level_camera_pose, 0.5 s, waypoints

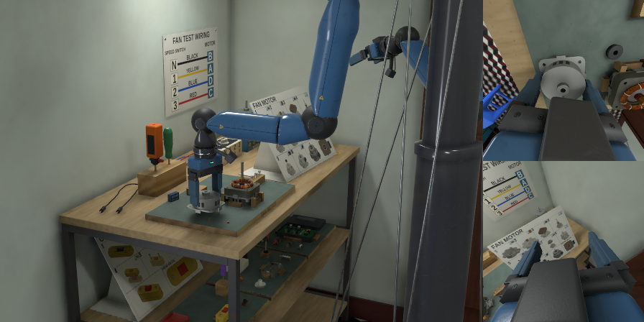R 423 309 2238, -43 42 80, 88 0 47, 94. L -102 637 1764, 0 100 0, 67 0 74, 79. Base. Camera 713, 0 29 96, 100 0 0
R606577809457542580588500547094 L474659691500600500567500574079 B500500500

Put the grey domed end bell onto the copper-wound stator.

L490634708500600501566499575069
